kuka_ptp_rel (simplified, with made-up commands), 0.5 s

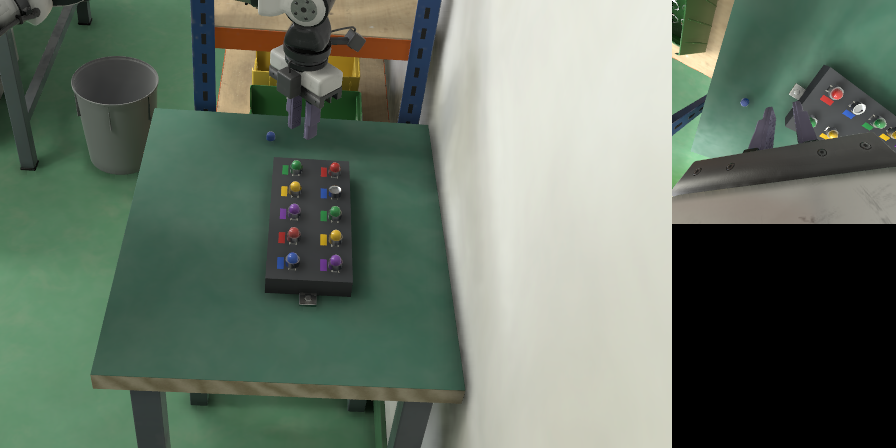R joints -52 99 92 78 81 90 121, 827 130 875, 1 0 -100, 54 -84 0, 26. Torso joints 551. Camera 577 -927 1701, 21 69 -69, 97 -22 8

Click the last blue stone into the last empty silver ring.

PTP_REL {A1 -8.17, A2 -1.88, A3 0.50, A4 4.83, A5 1.95, A6 -1.27, A7 16.00}
